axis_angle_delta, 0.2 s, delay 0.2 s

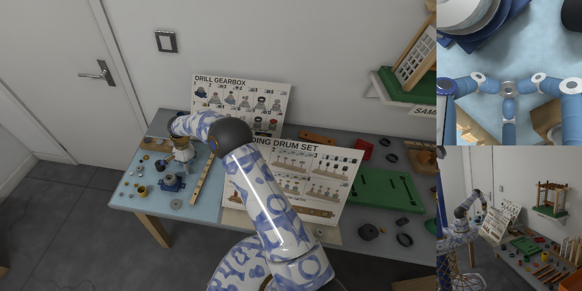R 484 407 4, 1 0 -100, 91 41 1, 22, tips 0 -20 131, 16 9 132, -16 9 132. Base. Camera 15 167 781, 61 13 -78, 20 -98 0

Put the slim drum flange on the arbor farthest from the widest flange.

position: 0.3 -0.4 7.5; rotation: 0.09 -0.13 -0.99 0.5; gripper: 0.7; thumb: 0.0 0.1 0.0; index: -0.4 -0.2 -0.2; middle: 0.3 -0.2 -0.2
base: 0.0 0.0 0.0
